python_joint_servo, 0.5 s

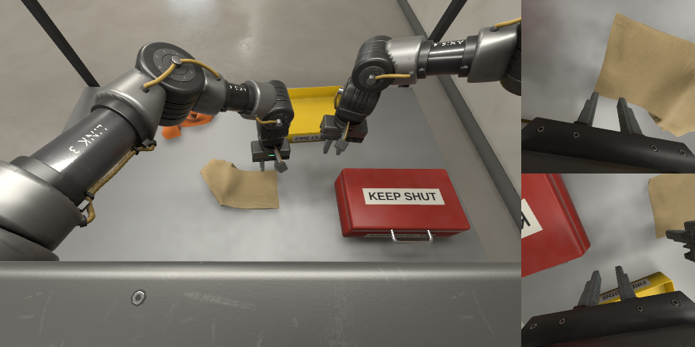R joints 91 27 -115 96 -64 -2 -15, 521 -214 146, 0 2 -100, 12 99 2, 27. L joints 81 -13 -124 62 -57 6 -5, 515 -28 56, 0 0 -100, -10 99 0, 34. Torso joints 854. Base. Head 0 61. Camera 116 0 732, 48 0 -87, 0 -100 0
right.servo_j([1.585, 0.471, -2.013, 1.679, -1.115, -0.027, -0.256])
right.gripper.move(0.027)
left.servo_j([1.408, -0.219, -2.167, 1.079, -1.001, 0.108, -0.091])
left.gripper.move(0.034)
torso.move(0.854)
base.move(0.000, 0.000, 0.000)
head.move(0.001, 1.065)

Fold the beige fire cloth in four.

right.servo_j([1.591, 0.477, -2.028, 1.664, -1.091, -0.008, -0.401])
left.servo_j([1.372, -0.242, -2.161, 1.006, -1.010, 0.110, -0.226])
